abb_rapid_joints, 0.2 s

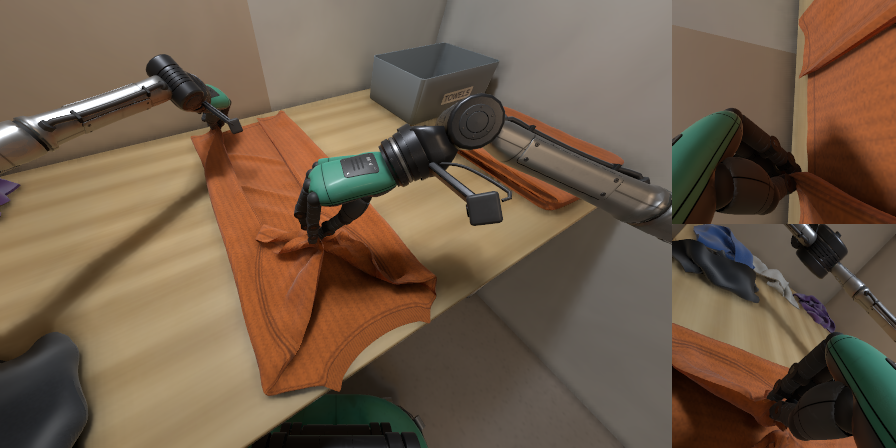R joints 84 48 -65 120 113 -54 -39, 406 28 82, -4 37 -93, -15 92 37, 0, tips 14 42 124, 22 52 126, 3 49 126, -13 46 122, -27 49 110. L joints 103 42 -88 68 43 -50 13, 789 323 43, 29 51 -81, -93 35 -12, 0, tips 14 -46 123, 23 -54 127, 4 -46 123, -13 -47 122, -27 -49 109. Torso joints 123. Base. Head 0 34. Camera 213 0 346, 62 0 -78, 0 -100 0
T_ROB_R: MoveAbsJ [84.1,48.4,-65.2,120.4,113.2,-53.8,-38.9], vmax, fine, tool0;
T_ROB_R: g_MoveTo 0.0;
T_ROB_R: Set_thumb [14.2,42.3,124.3];
T_ROB_R: Set_index [21.5,51.5,126.0];
T_ROB_R: Set_middle [3.0,49.2,126.1];
T_ROB_R: Set_ring [-12.6,46.5,121.8];
T_ROB_R: Set_little [-27.2,48.7,109.5];
T_ROB_L: MoveAbsJ [103.2,41.6,-88.3,68.2,43.5,-50.3,13.3], vmax, fine, tool0;
T_ROB_L: g_MoveTo 0.0;
T_ROB_L: Set_thumb [13.7,-45.6,123.3];
T_ROB_L: Set_index [22.9,-54.3,126.6];
T_ROB_L: Set_middle [4.4,-46.0,122.6];
T_ROB_L: Set_ring [-12.6,-47.4,121.8];
T_ROB_L: Set_little [-27.4,-49.3,109.3];
Set_torso [123.1];
Set_base [0.0,0.0,0.0];
Set_head [0.0,34.5];

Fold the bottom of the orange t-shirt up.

T_ROB_R: MoveAbsJ [83.3,49.0,-65.0,120.1,113.7,-53.9,-39.8], vmax, fine, tool0;
T_ROB_R: Set_thumb [21.7,85.0,97.1];
T_ROB_R: Set_index [18.4,25.3,112.2];
T_ROB_R: Set_middle [5.5,34.6,117.7];
T_ROB_R: Set_ring [-12.6,46.4,121.8];
T_ROB_R: Set_little [-27.1,48.7,109.5];
T_ROB_L: MoveAbsJ [103.0,41.1,-88.3,67.9,42.8,-50.5,14.2], vmax, fine, tool0;
T_ROB_L: Set_thumb [21.4,-85.3,97.4];
T_ROB_L: Set_index [18.5,-27.4,113.1];
T_ROB_L: Set_middle [4.9,-39.0,118.4];
T_ROB_L: Set_ring [-12.6,-47.3,121.8];
Set_base [0.0,0.2,0.0];
Set_head [0.2,34.4];
